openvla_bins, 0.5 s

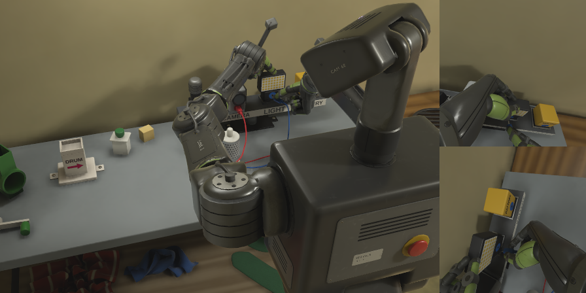R 179 -135 1514, -77 16 61, 62 41 67, 3, tips 17 31 125, 16 54 126, 7 45 65, -10 43 57, -22 41 52. L 144 -220 1500, 64 29 71, 59 40 -70, 0, tips 15 -36 124, 16 -58 126, 6 -44 74, -10 -40 66, -22 -39 60. Base. Camera 926, 0 -79 -61

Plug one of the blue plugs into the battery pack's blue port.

128 128 127 140 162 158 0 128 128 128 128 128 128 128 128 128 128 128 128 128 128 128 128 128 128 128 128 128 15 128 128 128 128 128 128 128 128 128 128 128 128 128 128 128 128 128 128
